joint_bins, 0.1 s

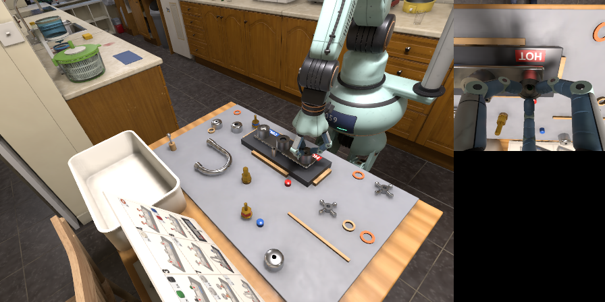R joints -12 23 122 -5 29 -44, 403 81 943, 3 -2 -100, 49 87 0, 24, tips 0 -21 132, 17 9 132, -17 9 132. Torso joints 314. Base. Camera 896 406 1472, -41 -63 -66, -77 62 -12

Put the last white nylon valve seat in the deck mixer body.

128 128 128 128 128 128 45 128 128 128 127 128 128 128 128 128 128 128 128 128
